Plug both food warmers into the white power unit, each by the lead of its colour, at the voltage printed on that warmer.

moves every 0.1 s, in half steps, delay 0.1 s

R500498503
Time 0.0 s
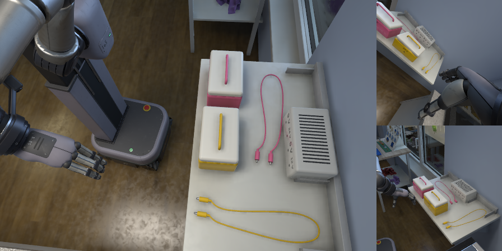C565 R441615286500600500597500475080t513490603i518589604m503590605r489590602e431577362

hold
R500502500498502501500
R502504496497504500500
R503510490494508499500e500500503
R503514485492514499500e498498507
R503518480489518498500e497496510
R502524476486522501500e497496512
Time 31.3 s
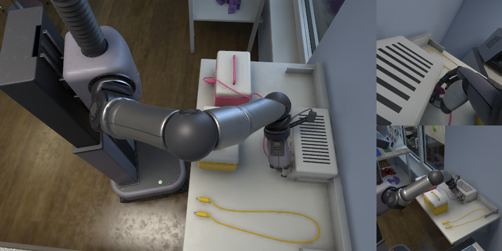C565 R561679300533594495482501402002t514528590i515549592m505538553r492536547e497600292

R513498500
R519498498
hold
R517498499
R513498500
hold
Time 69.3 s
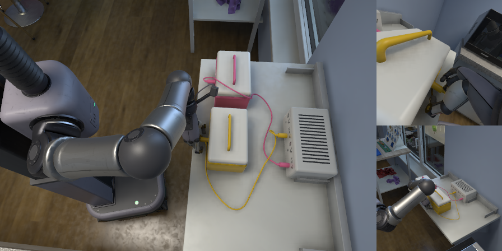C565 R504680320539592494485500401025t514513591i514566591m506536562r492534555e476603285

R448424502516496501500e461460452
R428410502518496501500e442440451
R417400503518498501500e434434452
R412398504516500501500
R412396507508502501500
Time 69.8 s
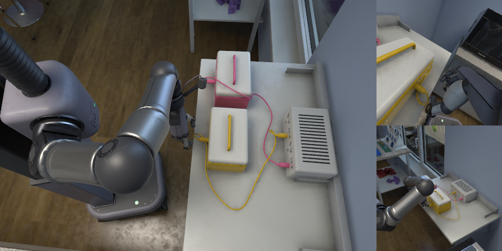C565 R493665321539592505487511401025t514513591i514566591m506536562r492534555e466593275

R416400506
R425412507498504501500
R439430506
R461456505
hold
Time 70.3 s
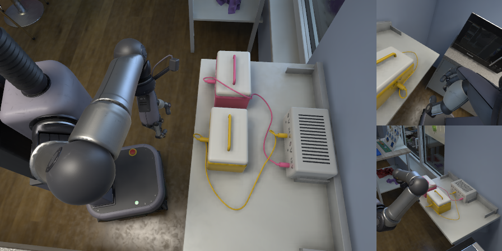C565 R478647322539592506486513402025t514513591i514566591m506536562r492534555e456586273

hold
hold
R500498503
hold
hold
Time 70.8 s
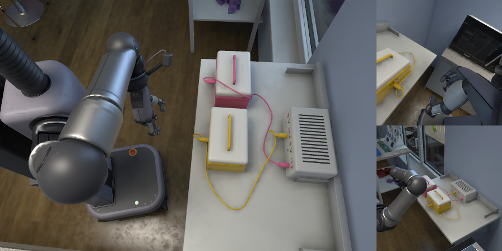C565 R476646322539592506485512402025t514513591i514566591m506536562r492534555e456585273

hold
hold
hold
hold
hold
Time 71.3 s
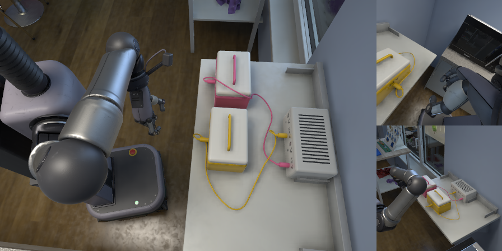C565 R476646322539592506485512402025t514513591i514566591m506536562r492534555e456585273

done
